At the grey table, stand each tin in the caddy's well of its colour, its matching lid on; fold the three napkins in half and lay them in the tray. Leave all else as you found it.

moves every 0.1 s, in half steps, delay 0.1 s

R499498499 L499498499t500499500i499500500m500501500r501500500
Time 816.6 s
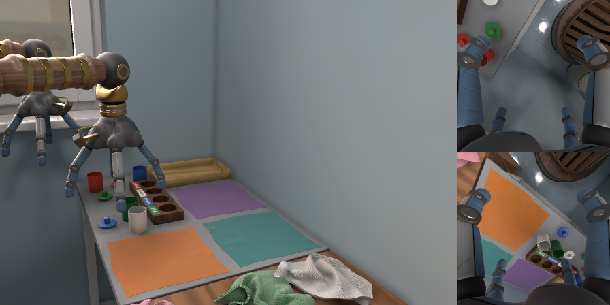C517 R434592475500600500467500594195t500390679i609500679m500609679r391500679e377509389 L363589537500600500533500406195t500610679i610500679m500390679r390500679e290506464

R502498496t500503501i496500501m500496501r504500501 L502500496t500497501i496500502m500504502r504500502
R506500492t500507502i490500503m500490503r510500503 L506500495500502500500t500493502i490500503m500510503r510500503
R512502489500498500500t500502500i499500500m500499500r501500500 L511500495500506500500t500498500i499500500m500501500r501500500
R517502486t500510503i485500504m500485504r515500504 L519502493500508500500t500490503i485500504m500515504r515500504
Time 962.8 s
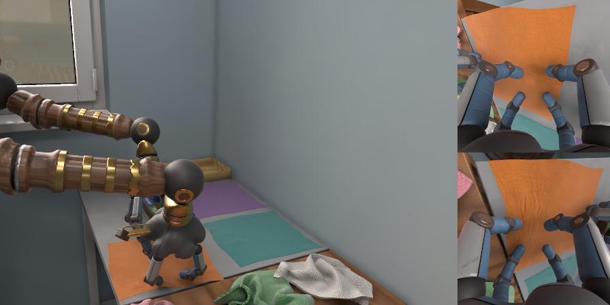C517 R469630450484591539542471586072t500453678i545500678m500545678r455500678e382541399 L455630486516591461410530533072t500546678i545500678m500455678r455500677e343541515

R499500499497500497500t500499501r499500501 L496502501503500500500
R499502499t500503499i493500498m500493498r507500498 L494502503503500500500i498500501m500502501r501500501
R499502499496500498500t500507498i487500496m500487496r514500496 L497502503504500502500t500500501i497500499m500503499r502500499
Rt500509497i485500495m500485495r515500495 L497504503t500496499i491500497m500509497r508500498
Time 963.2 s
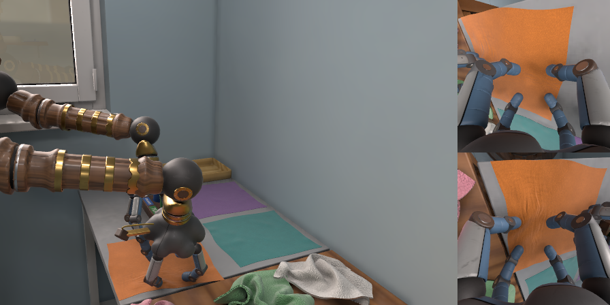C517 R469631450485592537542472586069t500455678i543500677m500543677r457500677e381541399 L455630486515592463410528534071t500545678i546500679m500454679r454500679e343541515

R500500500497500497500t500507498i489500497m500489497r511500497 L497504503504500502500t500491497i486500495m500515495r514500495
R499500499496500498500t500503500i497500500m500496500r503500500 L498502504506500500500t500494498i490500497m500510497r510500497
R497500497496500498500t500497503i508500505m500508505r492500505 L499500501t500494499i492500498m500508498r508500498
R499500499496500498500t500496503i506500504m500506504r494500504 L497500500503500500500t500498500i498500500m500502500r502500500
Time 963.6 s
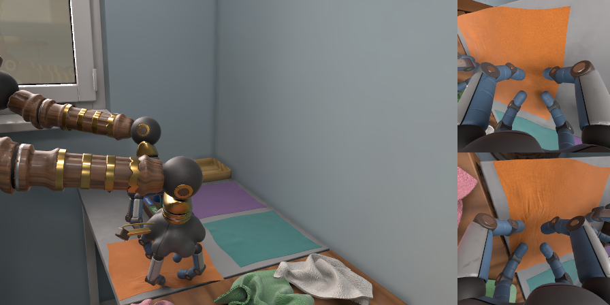C517 R470631450487593534542474587052t500462677i534500676m500533676r467500676e381541399 L455631487514593466410526534050t500537676i533500675m500467675r466500675e344541515

R499502499496500498500t500501500i498500500m500498500r502500500 L496500501504500502500t500505503i507500504m500494504r493500504
R499502499496500498500t500502501i501500501m500501501r499500501 L497500503504500502500t500505503r493500504
Rt500502499i497500499m500497499r503500499 L500500503503500500500t500500501i500500501m500500501r500500501
Rt500505499i493500498m500493498r507500498 Lt500495499i490500497m500509497r510500497
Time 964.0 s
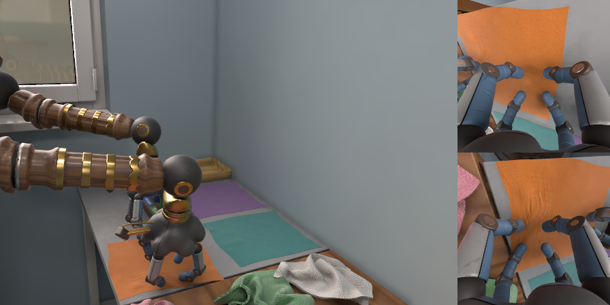C517 R470631449487594531542477588053t500463678i536500678m500536678r465500678e381541399 L454631487513594469410524535055t500537678i538500678m500463678r462500678e344541515

Rt500508497i487500495m500487495r513500495 Lt500492497i486500495m500513495r514500495
R497498500 L499500501t500493497i489500496m500511496
Rt500495502i509500503m500509503r491500503 Lt500505503i508500504m500492504r492500504
Ri513500505m500513505r487500505 Lm500488505
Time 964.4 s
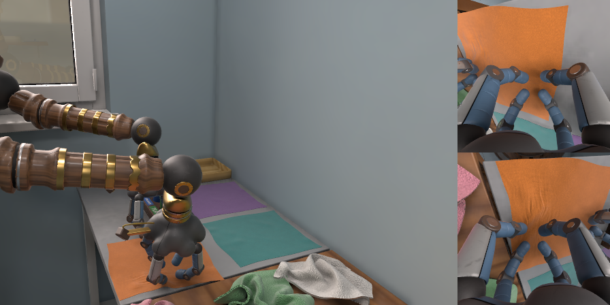C517 R470632449487594531541476588038t500468676i526500674m500526674r474500674e381541399 L454632487513594469410524535039t500532676i527500675m500473675r472500675e344541515

Rt500494503
L497498500
Lt500504501
Rt500498501 Lt500505501
R497496500t500497501 L497496500
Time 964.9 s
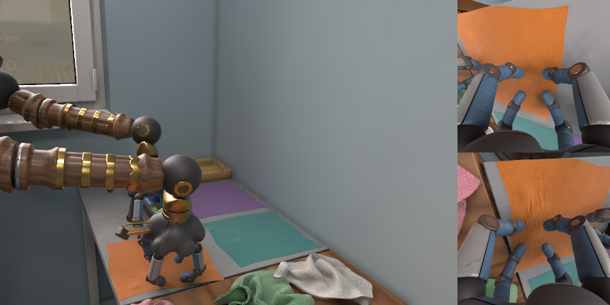C517 R470631449487594531541476588054t500464678i538500679m500537679r463500678e381541399 L455631487513594469410524535054t500536678i537500679m500462679r463500679e344541515

R497490500m500501500r499500500 L497490500t500505502
R497488500501498499500t500495500i503500500m500503500r496500500 L497488500t500506501i503500500m500497500r497500500
R497488503503498500500t500499500i501500500m500501500r499500500 L499490499496500498500t500499500i501500500m500499500r499500500
R497492503506500503500t500496500i505500500m500505500r495500500 L500492497493500498500t500502499i506500500m500495500r495500500
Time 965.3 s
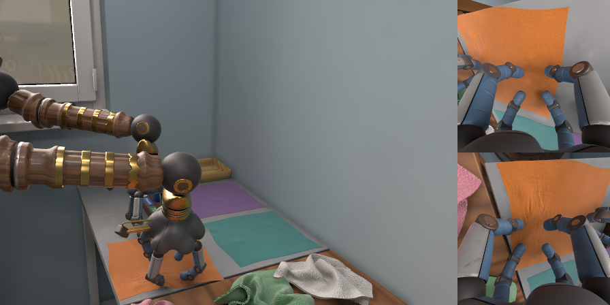C517 R469629449487594532541476588061t500459679i539500679m500539679r461500679e381541398 L455630487513594468410525535062t500542680i539500679m500461679r461500679e343541515

R497494503507500502500t500500499i502500500m500502500r498500500 L500494497494500497500t500498499i501500500m500499500r499500500
R497496503506500500500t500495500i507500500m500507500r493500500 L499496499494500497500t500505500i506500500m500494500r494500500
R497496503504500502500t500499500i501500500m500501500r499500500 L497496497t500501500i501500500m500499500r499500500
R497496503506500503500t500494500i506500500m500506500r494500500 L497496497496502498500t500505500i506500500m500494500r494500500
